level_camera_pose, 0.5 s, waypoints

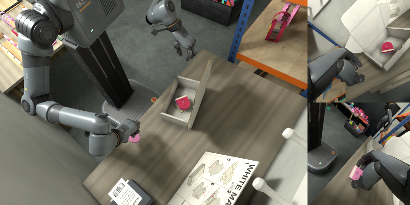R -220 790 280, 0 100 0, 56 0 83, 44, tips 17 15 123, 26 76 124, 6 76 125, -13 41 62. L 41 715 625, 0 100 -1, -79 1 62, 25, tips 17 -26 123, 25 -68 124, 6 -67 125, -13 -40 67. Base. Camera 869, -13 87 47, 99 15 0
R445697320500600500556500583044t500500500i500500500m500500500r500500500 L510679406500600499421501562025t500500500i500500500m500500500r500500500 B500500500

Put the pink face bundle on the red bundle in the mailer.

R467690327501600497577501564027t500509499i500495500m500495499r500502495 Lm500501499
